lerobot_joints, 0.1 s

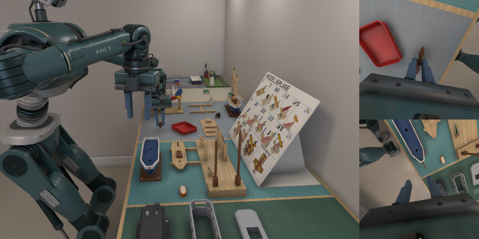R joints 96 77 -84 116 98 -101 -33, 372 -356 232, -2 1 -100, 95 -30 -3, 40. L joints 65 30 -83 101 66 -88 -21, 432 90 37, 4 0 -100, -100 3 -4, 14. Torso joints 379. Base. Camera 430 -1140 500, 7 94 -34, 100 -8 -2
{"right_j1.pos": 96.5, "right_j2.pos": 77.5, "right_j3.pos": -84.5, "right_j4.pos": 115.9, "right_j5.pos": 97.8, "right_j6.pos": -100.8, "right_j7.pos": -33.5, "right_grip.pos": 37, "left_j1.pos": 65.2, "left_j2.pos": 29.7, "left_j3.pos": -83.0, "left_j4.pos": 101.0, "left_j5.pos": 65.8, "left_j6.pos": -87.9, "left_j7.pos": -21.5, "left_grip.pos": 13, "t1.pos": 379.4, "forward.pos": 0.0, "left.pos": 0.0, "turn_left.pos": 0.0}

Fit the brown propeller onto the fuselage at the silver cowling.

{"right_j1.pos": 96.5, "right_j2.pos": 77.5, "right_j3.pos": -84.5, "right_j4.pos": 115.9, "right_j5.pos": 97.8, "right_j6.pos": -100.8, "right_j7.pos": -33.5, "right_grip.pos": 37, "left_j1.pos": 67.1, "left_j2.pos": 36.4, "left_j3.pos": -82.3, "left_j4.pos": 109.0, "left_j5.pos": 59.8, "left_j6.pos": -86.5, "left_j7.pos": -20.1, "left_grip.pos": 7, "t1.pos": 379.4, "forward.pos": 0.0, "left.pos": 0.0, "turn_left.pos": 0.0}
